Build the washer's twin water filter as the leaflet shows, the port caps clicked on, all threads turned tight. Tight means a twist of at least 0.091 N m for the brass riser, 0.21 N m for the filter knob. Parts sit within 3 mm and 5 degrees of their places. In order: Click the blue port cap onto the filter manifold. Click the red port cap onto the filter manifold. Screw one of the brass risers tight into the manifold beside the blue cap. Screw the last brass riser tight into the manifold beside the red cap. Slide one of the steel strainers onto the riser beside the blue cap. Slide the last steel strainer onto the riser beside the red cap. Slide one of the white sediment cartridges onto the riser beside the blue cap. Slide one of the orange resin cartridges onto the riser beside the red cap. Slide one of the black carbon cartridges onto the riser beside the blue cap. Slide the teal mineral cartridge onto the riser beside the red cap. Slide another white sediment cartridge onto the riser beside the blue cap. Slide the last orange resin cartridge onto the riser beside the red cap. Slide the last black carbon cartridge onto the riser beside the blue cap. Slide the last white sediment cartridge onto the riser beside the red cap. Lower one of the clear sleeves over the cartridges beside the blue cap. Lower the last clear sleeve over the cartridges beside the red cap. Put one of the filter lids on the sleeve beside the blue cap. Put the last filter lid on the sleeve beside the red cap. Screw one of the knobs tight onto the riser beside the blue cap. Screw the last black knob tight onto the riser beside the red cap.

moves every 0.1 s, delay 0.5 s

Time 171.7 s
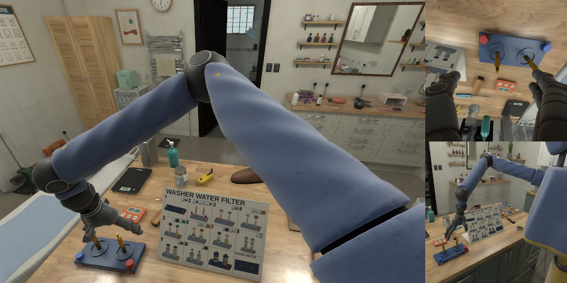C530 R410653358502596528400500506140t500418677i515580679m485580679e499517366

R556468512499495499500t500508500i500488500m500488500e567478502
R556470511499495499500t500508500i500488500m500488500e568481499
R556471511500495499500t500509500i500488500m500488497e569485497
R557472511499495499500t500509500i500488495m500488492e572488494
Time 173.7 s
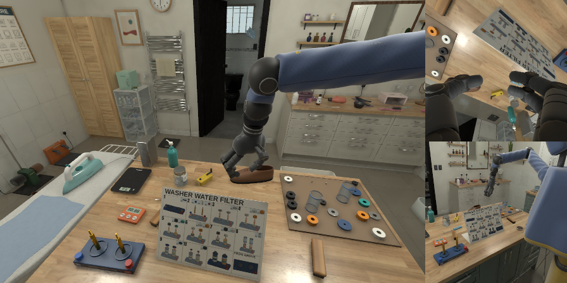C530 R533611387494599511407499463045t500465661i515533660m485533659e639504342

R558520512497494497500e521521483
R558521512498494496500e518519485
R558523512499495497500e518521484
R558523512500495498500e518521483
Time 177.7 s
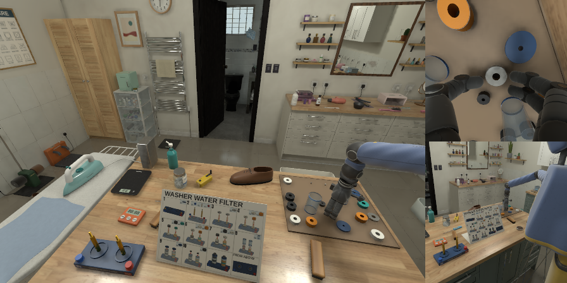C530 R648698412500600500430500429047t500465659i515534660m485534660e670558319

Rt500503500i500496500m500496501
Rt500504500i500495500
Ri500495500m500495500
Rt500506500i500495500m500495500
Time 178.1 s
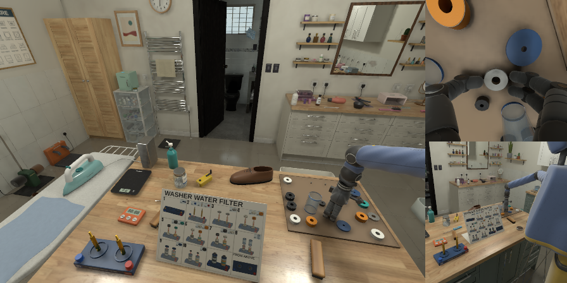C530 R648700412500600500430500429047t500465659i515534660m485534660e669559320

Ri500495500m500495500
Rt500499500i500499500m500495500
Rt500502498i500497498m500498498
Rt500505497i500496498m500496498
Rt500507497i500495498m500496498
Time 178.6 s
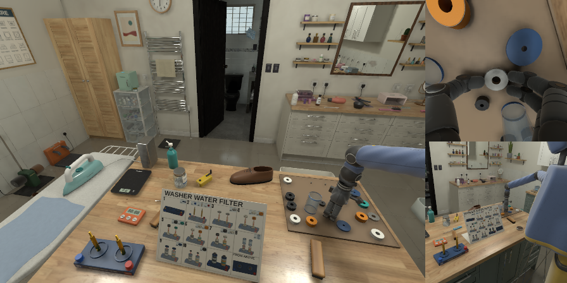C530 R648700412500600500430500429038t500468659i515529660m485530660e669559320

Rm500495498
Rt500508497i500494498m500494498
hold
hold
R499488499
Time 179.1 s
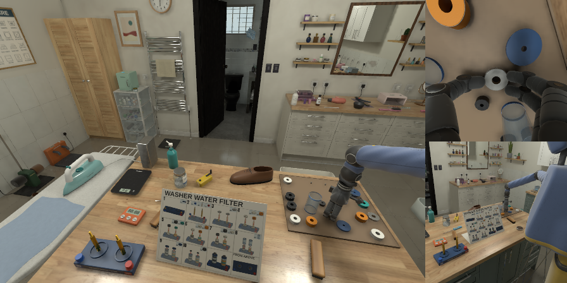C530 R648700412500600500430500429037t500469659i515528660m485528660e669559320

R498475498
R495460498i500493498m500493497
R490449497
R483442496499499500500
R475439495499498500500
R467442494499497500500e499487500
R460447492499497500500
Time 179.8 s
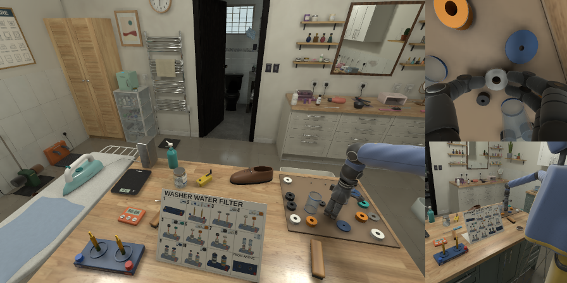C530 R647693412500600500430500429037t500469659i515528660m485528660e672557316

R455451492499497500500
R452456491499496500500
R454463491499496500500
R458470492499497500500
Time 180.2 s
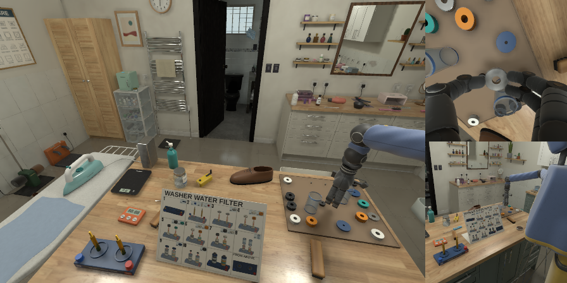C530 R639668411500600501431501428037t500469659i515528660m485528660e674551312

R458473492499497500500e487470517
R451472491499497500500e484466520
R440468488499496500500e481467523
R437470487499495500500e479474525
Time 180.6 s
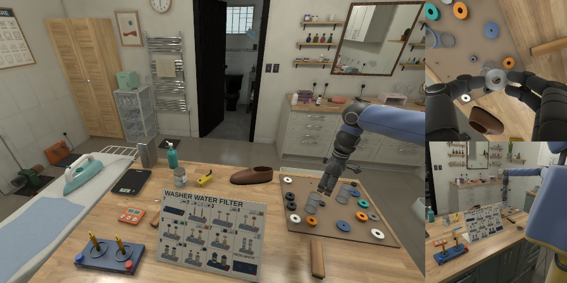C530 R620649407500600501435501424037t500469659i515528660m485528660e673547315

R438475488499496501500e478479525
R438476488499496501500e475481526
R438478488499495501500e472479527
R438480488499495501500e467465526
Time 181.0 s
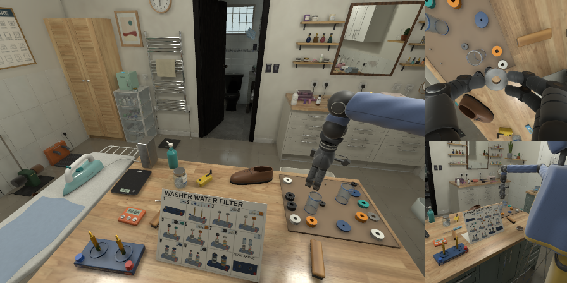C530 R600637404501600501439501421037t500469659i515528660m485528660e666535322

R438482488499496501500e462456524
R437483487500496501500e461466524
R436484487500495501500e461479526
R435486487499495501500e459484527
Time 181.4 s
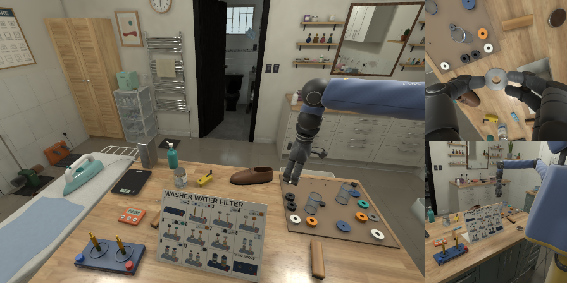C530 R571625398501600501445501417037t500469659i515528660m485528660e655524334

R435488488499495501500e456486527
R434489488500495501500e454488526
R434491487500496501500e453489524
R434494486500496501500e451492523
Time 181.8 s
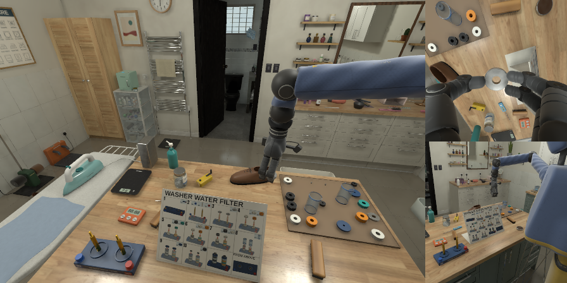C530 R548619393501600501449501414037t500469659i515528660m485528660e637508345

R434496486500495501500e449494522
R435498487499495501500e447496521
R434500487499495501500e445499519
R436504487500496501500e445501517
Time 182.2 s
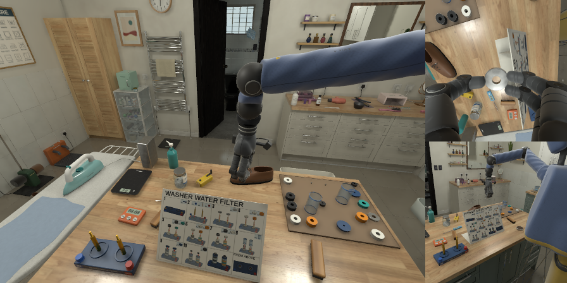C530 R516614388501600500456501410037t500469659i515528660m485528660e615500357

R435506487501496501500e444504516
R436509487500495501500e443507514
R437512487500495501500e442509512
R438516487500496501500e442512510
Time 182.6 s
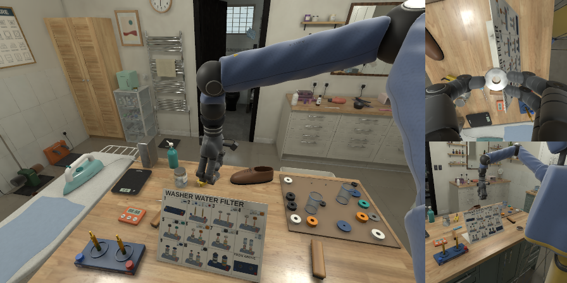C530 R492613383501600500462500407037t500469659i515528660m485528660e589497366

R439519488501496501500e442515507
R440523488501496501500e443519505
R441524488500496501500e443521503
R442526488500496501500e443523501
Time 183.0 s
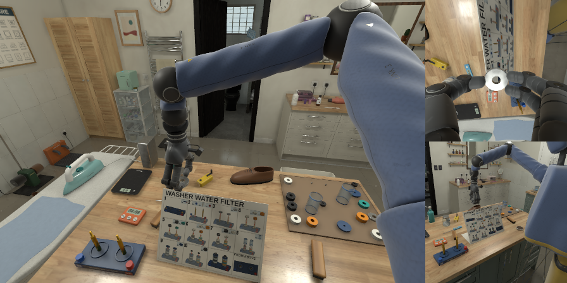C530 R464617378501600499469500405037t500469659i515528660m485528660e562498371

R442528489501496501500e444524498
R442529489501496501500e444525495
R443529489501496501500e444526492
R443528489501496501500e444526489
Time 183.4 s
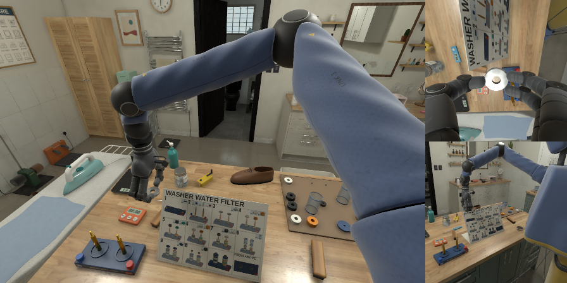C530 R437626372501600500475500403037t500469659i515528660m485528660e535504373

R444529489501497501500e445528486
R446529490501497501500e449533485
R451529491501497501500e455536485
R466526494501498501500
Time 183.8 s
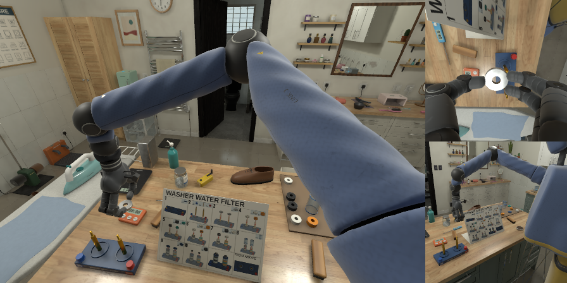C530 R412639368501600499481499402037t500469659i515528660m485528660e509514370

R481523497501499501500
R493513500
hold
R502499500
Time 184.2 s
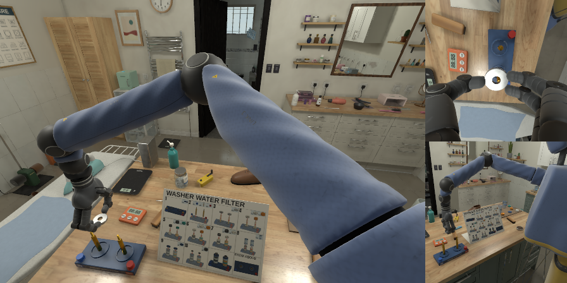C530 R388653363501600499486499401037t500469659i515528660m485528660e486528362

hold
hold
hold
hold
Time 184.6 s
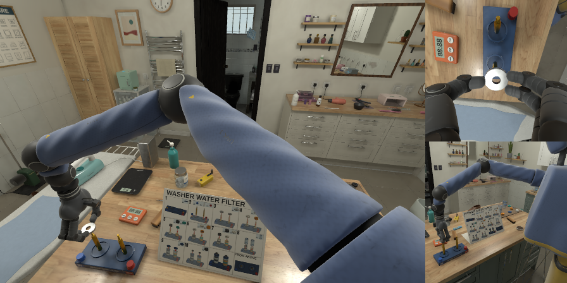C530 R380661362501600500487500401037t500469659i515528660m485528660e481533360

hold
R501499499
R502499499
hold
hold
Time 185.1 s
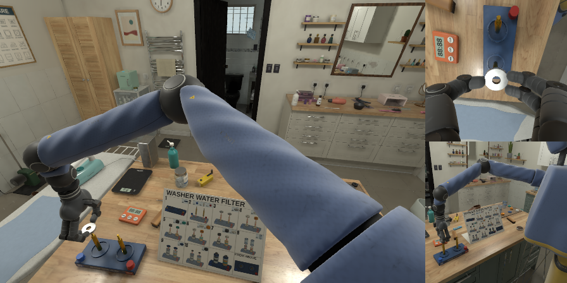C530 R380661362500600500487500401037t500469659i515528660m485528660e481533360

hold
R499508500
R499518500
R500524499
R500525499
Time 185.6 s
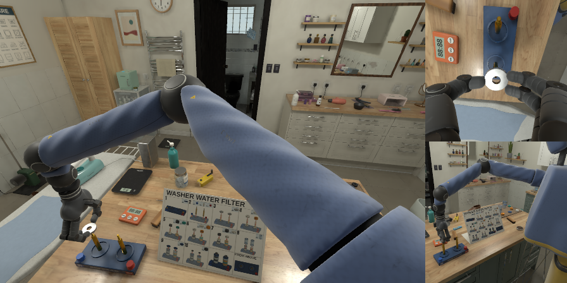C530 R381661362500600500487500401037t500469659i515528660m485528660e481533361

R500526500
R501527499
R501527498
R500528499
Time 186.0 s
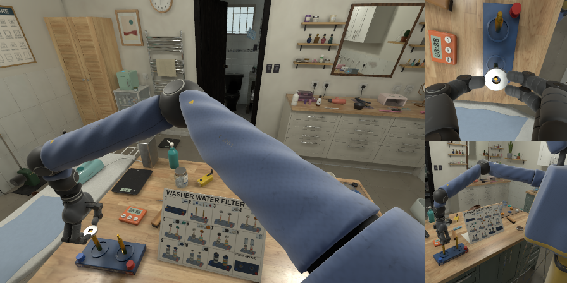C530 R380668362500600500487500401037t500469659i515528660m485528660e480538361

R500527499
R500523498
R500516499
R501511499
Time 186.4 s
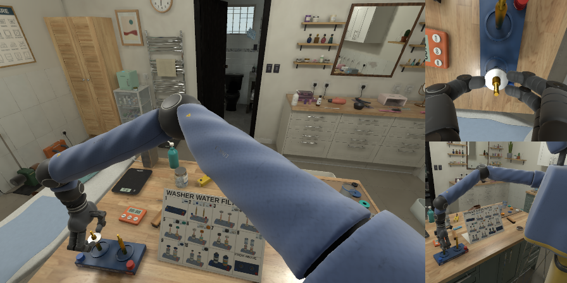C530 R381681362500600500487500401037t500469659i515528660m485528660e478547360

R501506499
Rt500506498i500495499m500495498
Rt500502499i500498499m500498499
Rt500499500i500501500m500501500
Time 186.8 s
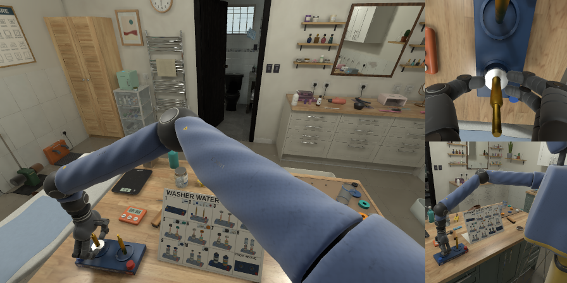C530 R380691362500600500487500401037t500469659i515528660m485528660e477555359

R500498499t500498500i500502500m500502500
Rt500496500i500504500m500504500
Rt500496500i500506500m500506500
R501499499i500504500m500504500
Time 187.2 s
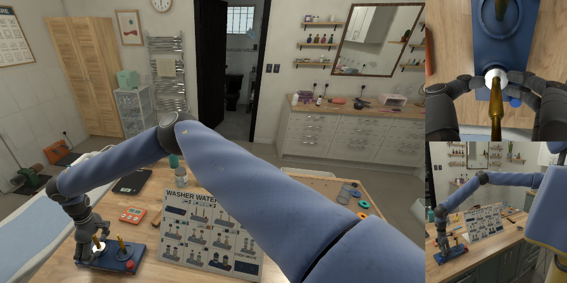C530 R380693362500600500487500401037t500469659i515528661m485528660e477556359

R501497499
R500487499
R500473499
R501457499
